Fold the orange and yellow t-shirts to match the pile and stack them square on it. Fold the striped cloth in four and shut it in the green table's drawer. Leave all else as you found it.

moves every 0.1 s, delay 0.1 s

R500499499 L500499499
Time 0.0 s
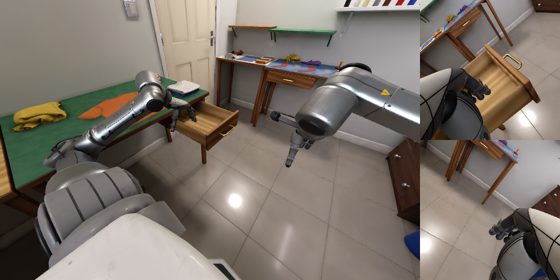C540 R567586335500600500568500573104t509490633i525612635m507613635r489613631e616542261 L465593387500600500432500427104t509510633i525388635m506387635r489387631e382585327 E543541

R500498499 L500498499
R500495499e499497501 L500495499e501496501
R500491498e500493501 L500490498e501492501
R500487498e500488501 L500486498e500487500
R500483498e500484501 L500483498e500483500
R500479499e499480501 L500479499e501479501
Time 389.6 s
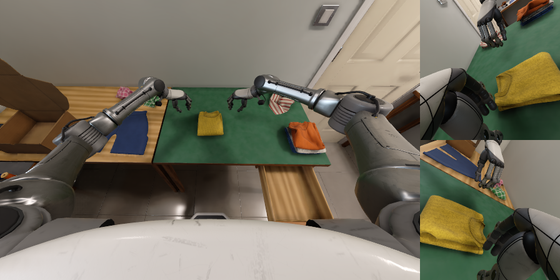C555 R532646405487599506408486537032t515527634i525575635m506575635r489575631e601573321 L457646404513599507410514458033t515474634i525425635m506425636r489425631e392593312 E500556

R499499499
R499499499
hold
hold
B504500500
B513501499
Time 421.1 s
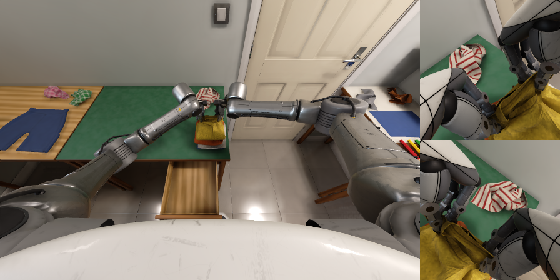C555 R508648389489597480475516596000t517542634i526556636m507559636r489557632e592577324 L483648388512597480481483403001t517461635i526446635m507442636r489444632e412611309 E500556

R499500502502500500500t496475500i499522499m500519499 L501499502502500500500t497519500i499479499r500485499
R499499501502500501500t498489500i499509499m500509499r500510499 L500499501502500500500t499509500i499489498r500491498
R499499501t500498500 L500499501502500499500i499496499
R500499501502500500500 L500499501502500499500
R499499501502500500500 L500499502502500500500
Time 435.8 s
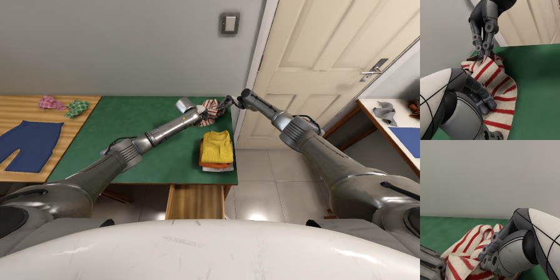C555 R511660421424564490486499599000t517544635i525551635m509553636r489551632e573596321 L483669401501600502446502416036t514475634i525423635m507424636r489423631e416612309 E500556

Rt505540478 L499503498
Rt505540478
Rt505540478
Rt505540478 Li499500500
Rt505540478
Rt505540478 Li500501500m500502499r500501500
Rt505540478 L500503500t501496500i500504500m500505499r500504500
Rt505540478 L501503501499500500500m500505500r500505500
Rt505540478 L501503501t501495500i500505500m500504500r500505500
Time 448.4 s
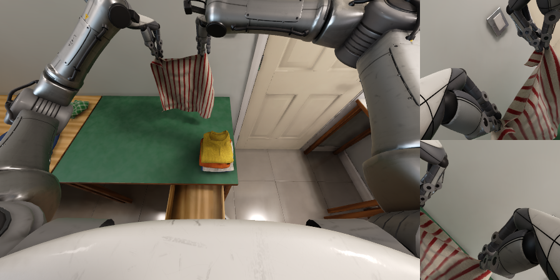C555 R487565400490599506475492596000t518545635i526552635m508552636r489551632e580527333 L443568399504600507458508410000t517457635i525446636m509448636r489449631e382567317 E500556

Rt505539479 Lt506459478
Rt505539479 Lt506459478
Rt505539479 Lt506459478
Rt505539479 Lt506459478
Rt505539479 Lt506459478
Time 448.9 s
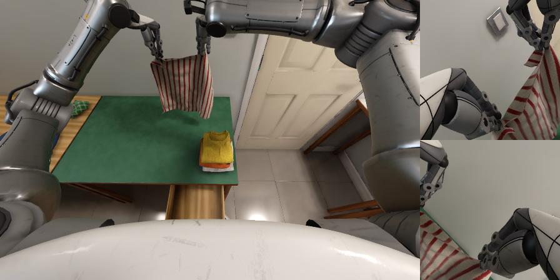C555 R487565400490599506475492596000t518545635i526552635m508552636r489551632e580527333 L443568399504600507458508410000t517457635i525446636m509448636r489449631e382567317 E500556

Rt505539479 Lt506459478
Rt505539479 Lt506459478
Rt505539479 Lt506459478
Rt505539479 Lt506459478
Rt505539479 Lt506459478
Rt505539479 Lt506459478
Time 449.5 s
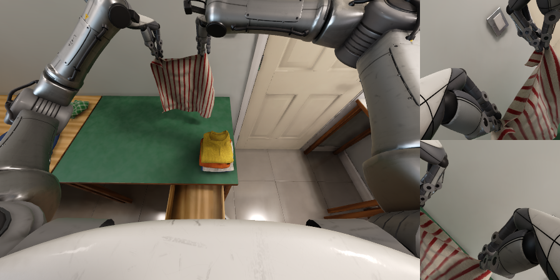C555 R487565400490599506475492596000t518545635i526552635m508552636r489551632e580527333 L443568399504600507458508410000t517457635i525446636m509448636r489449631e382567317 E500556

Rt505539479 Lt506459478
Rt505539479 Lt506459478
Rt505539479 Lt506459478
Rt505539479 Lt506459478
Rt505539479 Lt506459478
Rt505539479 Lt506459478
Rt505539479 Lt506459478
Rt505539479 Lt506459478
Rt505539479 Lt506459478
Rt505539479 Lt506459478
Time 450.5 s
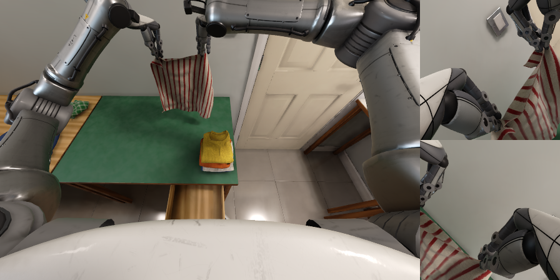C555 R487565400490599506475492596000t518545635i526552635m508552636r489551632e580527333 L443568399504600507458508410000t517457635i525446636m509448636r489449631e382567317 E500556

Rt505539479 Lt506459478
Rt505539479 Lt506459478
Rt505539479 Lt506459478
Rt505539479 Lt506459478
Rt505539479 Lt506459478
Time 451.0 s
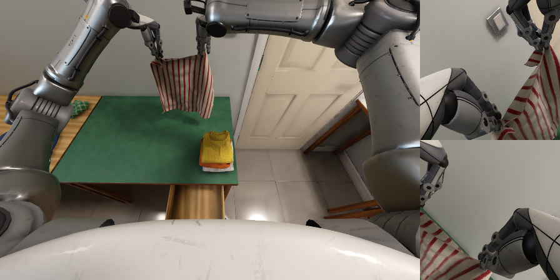C555 R487565400490599506475492596000t518545635i526552635m508552636r489551632e580527333 L443568399504600507458508410000t517457635i525446636m509448636r489449631e382567317 E500556

Rt505539479 Lt506459478
Rt505539479 Lt506459478
Rt505539479 Lt506459478 B499504500
Rt505539479 Lt506459478 B497511500
Rt505539479 Lt506459478 B495520499
Rt505539479 Lt506459478 B494528499
Rt505539479 Lt506459478 B492536499
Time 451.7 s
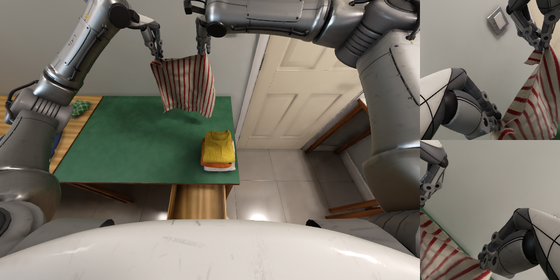C556 R487565400489599505475492596000t518545635i526552635m508552636r489551632e578527333 L443568399503600507458508410000t517457635i525445636m509448636r489449631e380567317 E500556

Rt505539479 Lt506459478 B490543500
Rt505539479 Lt506459478 B488550499
Rt505539479 Lt506459478 B487556499
Rt505539479 Lt506459478 B486561499
Rt505539479 Lt506459478 B485565499
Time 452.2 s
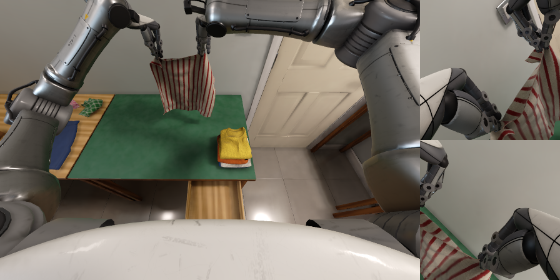C556 R487565400490599505475492596000t518545635i526552635m508552636r489551632e579527333 L443568399503600507458508410000t517457635i525445636m509448636r489449631e381567317 E500556

Rt505539479 Lt506459478 B484568499
Rt505539479 Lt506459478 B483571499
Rt505539479 Lt506459478 B483572499
Rt505539479 Lt506459478 B483572498
Rt505539479 Lt506459478 B484570498
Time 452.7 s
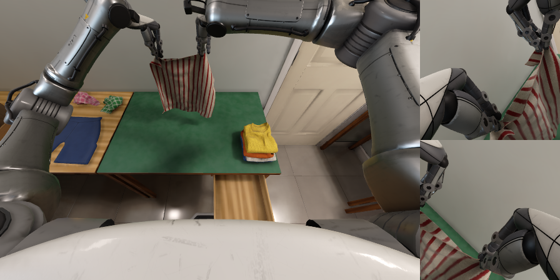C556 R487565400490599506475492596000t518545635i526552635m508552636r489551632e580527333 L443568399504600507458508410000t517457635i525445636m509448636r489449631e382567317 E500556

Rt505539479 Lt506459478 B484568499
R503499499t505539479 Lt506459478 B484566499
Rt505539479 Lt506459478 B485562499
Rt505539479 Lt506459478 B487557499
Rt505539479 Lt506459478 B488551499
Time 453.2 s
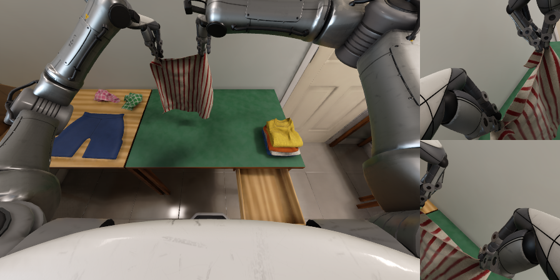C555 R487565400490599506475492596000t518545635i526552635m508552636r489551632e580527333 L444568399504600507458508410000t517457635i525445636m509448636r489449631e382567317 E500556

Rt505539479 Lt506459478 B490545499
Rt505539479 Lt506459478 B491538499
Rt505539479 Lt506459478 B493529500
Rt505539479 Lt506459478 B495521500
Rt505539479 Lt506459478 B497513500
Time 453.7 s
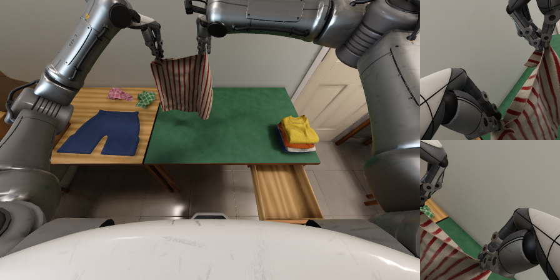C555 R488565401490599506475492596000t518545635i526552635m508552636r489551632e581527333 L444568399504600507458508410000t517457635i525445636m509448636r489449631e383567318 E500556

Rt505539479 Lt506459478
Rt505539479 Lt506459478
Rt505539479 Lt506459478
Rt505539479 Lt506459478
Rt505539479 Lt506459478
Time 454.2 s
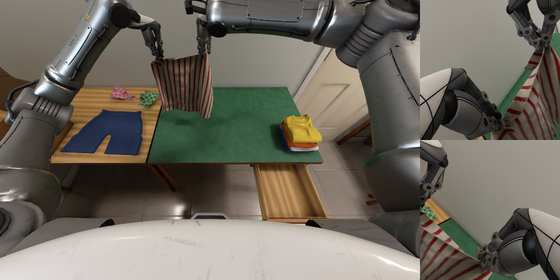C556 R488565400490599505475492596000t518545635i526552635m508552636r489551632e580527333 L444568399504600507458508410000t517457635i525445636m509448636r489449631e382567317 E500556

Rt505539479 Lt506459478
Rt505539479 Lt506459478
Rt505539479 Lt506459478
Rt505539479 Lt506459478
Rt505539479 Lt506459478
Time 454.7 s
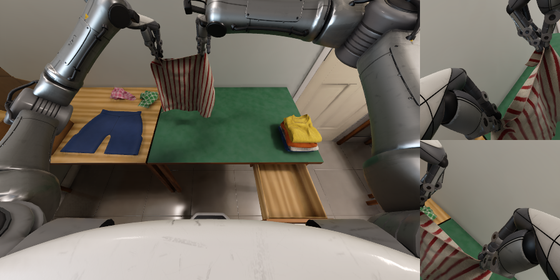C555 R487565400490599506475492596000t518545635i526552635m508552636r489551632e580527333 L443568399504600507458508410000t517457635i525445636m509448636r489449631e382567317 E500556

Rt505539479 Lt506459478
Rt505539479 Lt506459478
Rt505539479 Lt506459478
Rt505539479 Lt506459478
Rt505539479 Lt506459478
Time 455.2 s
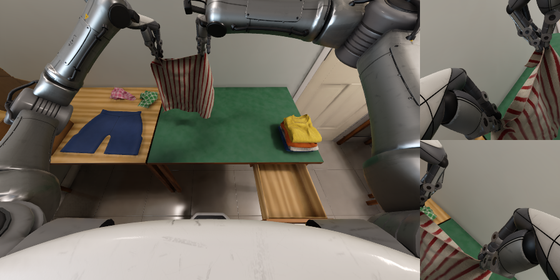C555 R487565400490599506475492596000t518545635i526552635m508552636r489551632e580527333 L443568399504600507458508410000t517457635i525445636m509448636r489449631e382567317 E500556

Rt505539479 Lt506459478
Rt505539479 Lt506459478
Rt505539479 Lt506459478
R502500498500500501500t505539479 L501498497t506459478
R503502495499500503500t505539479 L503497495t506459478
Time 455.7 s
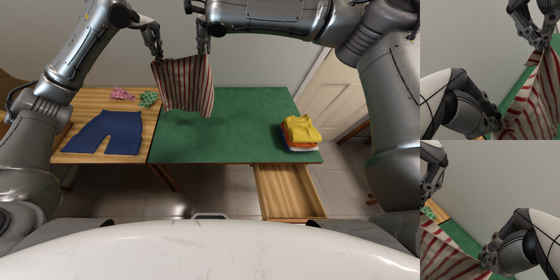C555 R487565400490599506475492596000t518545635i526552635m508552636r489551632e580527333 L443568399504600507458508410000t517457635i525445636m509448636r489449631e382567317 E500556

R505505492498500506500t505539479 L504495492500500499500t506459478
R507508490497500508500t505539479 L506493490t506459478
R509510490497501510500t505539479 L507492488499500498500t506459478
R508511489496501511500t505539479 L509492488t506459478
R508512489496501512500t505539479 L510492488499499498500t506459478
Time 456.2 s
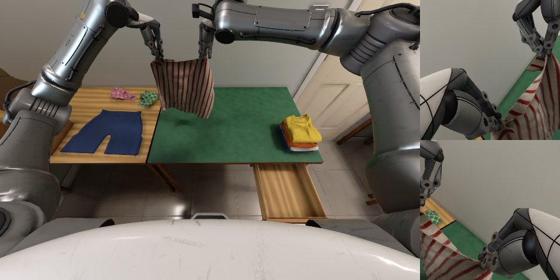C555 R489569397477597502476493597000t518545635i526552635m508552636r489551632e589534331 L446565395506600507458508409000t517457635i525445636m509448636r489449631e381567317 E500556

R508513488496500512500t505539479 L511491488499499498500t506459478
R509514488496500513500t505539479 L511492488499500498500t506459478
R510515488496500514500t505539479 L514492488499501498500t506459478
R510516488496499515500t505539479 L516492488499500498500t506459478
R510517488496499516500t505539479 L518492488499500497500t506459478
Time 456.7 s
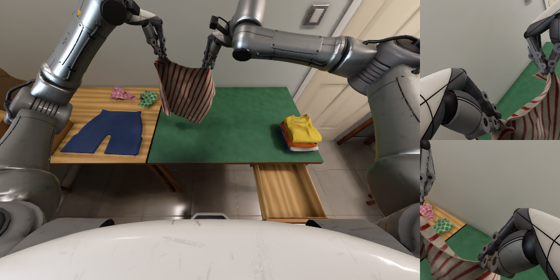C555 R492576391456590495478494597000t518545635i526552635m508552636r489551632e601547326 L452562390509599505459509409000t517457635i525445636m509448636r489449631e383567318 E500556

R509518489496499516500t505539479 L518493488t506459478
R507518490496499516500t505539479e517529486 L518493489499501498500t506459478
R504517489497499516500t505539479e516528485 L517493489499501498500t506459478
R502516489497499516500t505539479e512530486 L516494489499500498500t506459478
R500516490496499515500t505539479 L516494489499500498500t506459478
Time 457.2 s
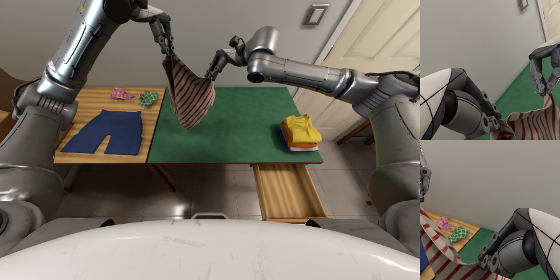C555 R494584386436576490478495597000t518545635i526552635m508552636r489551632e608559320 L459559385513599504459509409000t517457635i525445636m509448636r489449631e386566320 E500556

R498515491496499515500t505539479 L516495490499500498500t506459478
R496515491497500515500t505539479 L514495491499500498500t506459478
R495514492497500515500t505539479 L512496492499500498500t506459478
R494512492497499514500t505539479 L511495493t506459478
R492511493497499513500t505539479 L510496493499501498500t506459478
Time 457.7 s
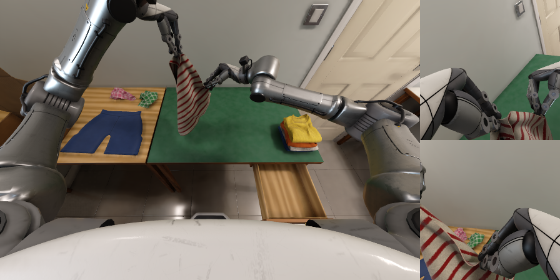C555 R493591382419556485478495597000t518545635i526552635m508552636r489551632e611575313 L467557381516599502459509409000t517457635i525445636m509448636r489449631e389566323 E500556

R490510494497500512500t505539479 L509497494t506459478
R487509495498500511500t505539479 L508498495499500498500t506459478
R486507495498499510500t505539479 L507497496t506459478
R486507495498499509500t505539479 L506497496500500499500t506459478
R489505496498500508500t505539479 L504498496500500499500t506459478
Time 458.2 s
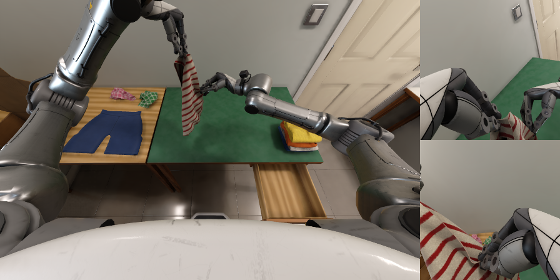C555 R487595380409538481478495597000t518545635i526552635m508552636r489551632e608588310 L472555379519598501459508409000t517457635i525445636m509448636r489449631e392566324 E500556

R494502497t505539479 Lt506459478
Rt505539479 L501498498t506459478
R500499499t505539479 Lt506459478
Rt505539479 Lt506459478
Rt505539479 Lt506459478
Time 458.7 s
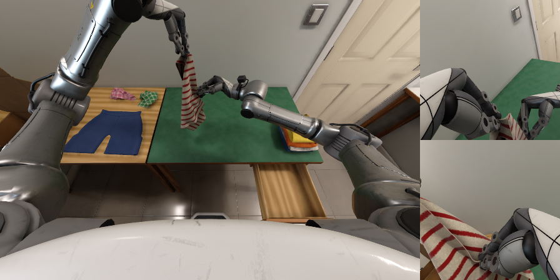C555 R484596379407531481478495597000t518545635i526552635m509552636r489551632e605593308 L473555378519598501459509409000t517457635i525445636m509448636r489449631e393566325 E500556

Rt505539479 Lt506459478
R499499499t505539479 L499499498t506459478
R498499499t505539479 Lt506459478
Rt505539479 Lt506459478
Rt505539479 L500499499t506459478
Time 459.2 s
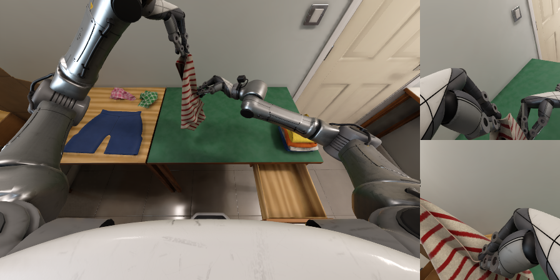C555 R484596379407531481478495597000t518545635i526552635m509552636r489551632e605593309 L473555378519598501459509409000t517457635i525445636m509448636r489449631e392566325 E500556

Rt505539479 Lt506459478
Rt505539479 Lt506459478
Rt505539479 Lt506459478
Rt505539479 Lt506459478
Rt505539479 Lt506459478
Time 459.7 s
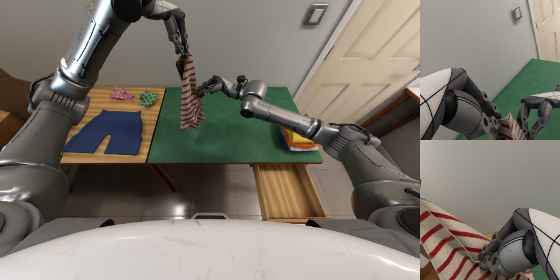C555 R484596379407531481478495597000t518545635i526552635m509552636r489551632e605593309 L473555378519598501459509409000t517457635i525445636m509448636r489449631e392566325 E500556

Rt505539479 Lt506459478
Rt505539479 Lt506459478
Rt505539479 Lt506459478
Rt505539479 Lt506459478
Rt505539479 Lt506459478
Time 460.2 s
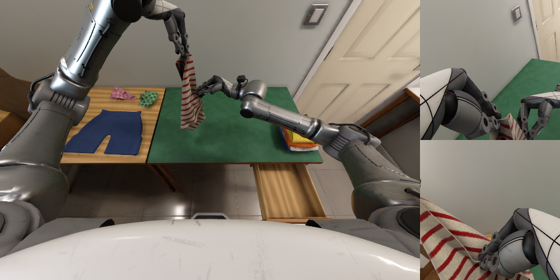C555 R484596379407531481478495597000t518545635i526552635m509552636r489551632e605593309 L473555378519598501459509409000t517457635i525445636m509448636r489449631e392566325 E500556

Rt505539479 Lt506459478
Rt505539479 Lt506459478
Rt505539479 Lt506459478
Rt505539479 Lt506459478
Rt505539479 Lt506459478
Rt505539479 Lt506459478
Rt505539479 Lt506459478
Rt505539479 Lt506459478
Rt505539479 Lt506459478
Rt505539479 Lt506459478
Rt505539479 Lt506459478
Rt505537480i494481490m497489493r500501500 Lt506459478
Rt502521490i497493496m498498497r500509501 Lt506459478
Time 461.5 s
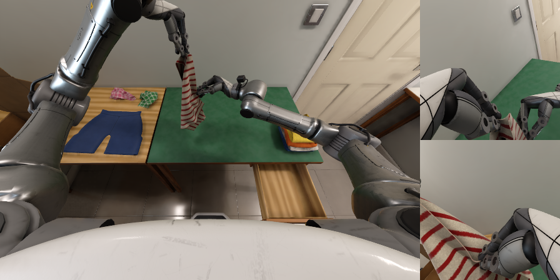C555 R484596379407531481478495597000t518545635i526552635m508552636r489551632e605593309 L473555378519598501459509409000t517457635i525445636m509448636r489449631e392566325 E500556

Rt498495498i500511500m499513500r500517501 Lt506459478
Rt497482499i500522500m500523500r500524500 Lt506459478
Rt496476500i499522500m500522500r500518500 Lt506459478
Rt497482501i499515500r500509499 Lt506459478
Rt499493501i500505500 Lt506459478
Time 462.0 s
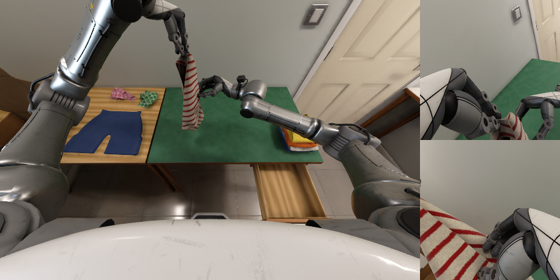C555 R484596379407531481478495597032t515527634i525575635m506575635r489577632e605593309 L473555378519598501459509409000t517457635i525445636m509448636r489449631e392566325 E500556

Rt500500501m500501500 Lt506459478
Lt506459478
Rt500501500 Lt506459478
R500500499 Lt506459478
R500502501 Lt506459478
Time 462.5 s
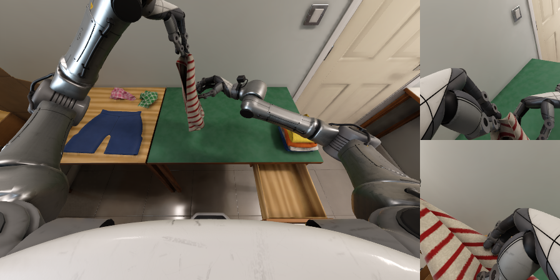C555 R484596379407531481478495597037t514524635i525577635m506578635r489577631e605593309 L473555378519598501459509409000t517457635i525445636m509448636r489449631e392566325 E500556

R500505503501499500500 Lt506459478
R500507504 Lt506459478
R501509504500499500500 Lt506459478
R501510504 Lt506459478
R500511503500499500500 Lt506459478
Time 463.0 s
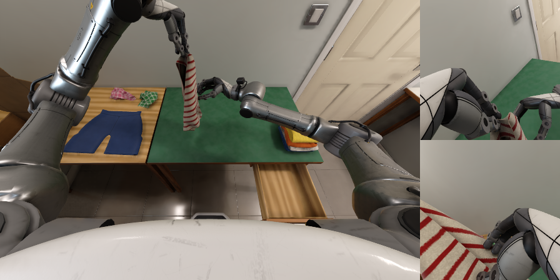C555 R484600382407531479477495597037t514524635i525577635m506578635r489577631e605591310 L473555378519598501459509409000t517457635i525445636m509448636r489449631e392566325 E500556

R500512502 Lt506459478
R501512503 Lt506459478
R500512502500499500500 Lt506459478
R500512502 Lt506459478
R500512501 Lt506459478
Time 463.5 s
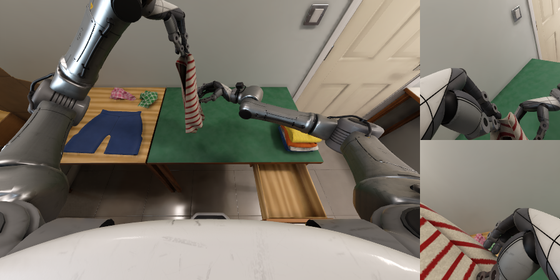C555 R484607384407530478475494597037t514524635i525577635m506578635r489577631e604587313 L473555378519598501459509409000t517457635i525445636m509448636r489449631e392566325 E500556

R501511500 Lt506459478
R500509498 Lt506459478
R500506498 Lt506459478
R499504498 Lt506459478
Lt506459478
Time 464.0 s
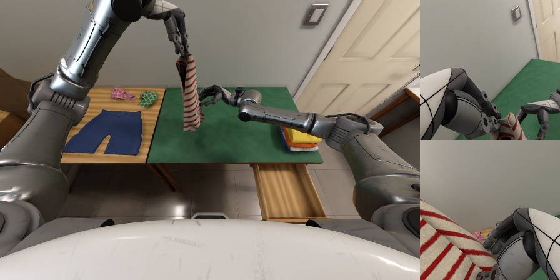C555 R484612384407531478475494597037t514524635i525577635m506578635r489577631e604586314 L473555378519598501459509409000t517457635i525445636m509448636r489449631e392566325 E500556

Lt506459478
Lt506459478
Lt506459478
Lt506459478
R500498497 Lt506459478
